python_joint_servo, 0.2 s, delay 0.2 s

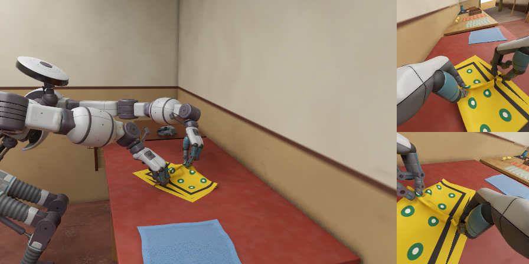R joints 10 113 20 119 61 -59 113, 737 -451 818, 22 23 -95, 63 -77 -3, 1, tips 22 42 151, 24 73 152, 9 54 90. L joints 131 -8 -83 43 110 -63 -10, 862 -354 865, -29 -14 -95, -46 89 1, 0, tips 22 -49 152, 25 -70 154, 9 -56 81. Torso joints 207. Base. Camera 655 -1689 1379, 18 95 -26, 98 -18 4
right.servo_j([0.182, 1.966, 0.343, 2.085, 1.060, -1.022, 1.965])
right.gripper.move(0.001)
right.move_thumb(0.022, 0.042, 0.151)
right.move_index(0.024, 0.073, 0.152)
right.move_middle(0.009, 0.054, 0.090)
left.servo_j([2.291, -0.146, -1.442, 0.745, 1.918, -1.103, -0.170])
left.gripper.move(0.000)
left.move_thumb(0.022, -0.049, 0.152)
left.move_index(0.025, -0.070, 0.154)
left.move_middle(0.009, -0.056, 0.081)
torso.move(0.207)
base.move(0.000, 0.000, 0.000)

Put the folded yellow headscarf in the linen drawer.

right.servo_j([0.180, 1.968, 0.346, 2.087, 1.088, -1.021, 1.959])
right.gripper.move(0.000)
right.move_thumb(0.023, 0.056, 0.147)
right.move_index(0.026, 0.060, 0.148)
right.move_middle(0.009, 0.054, 0.083)
left.servo_j([2.291, -0.146, -1.441, 0.744, 1.918, -1.104, -0.171])
left.move_thumb(0.022, -0.051, 0.152)
left.move_index(0.025, -0.068, 0.153)
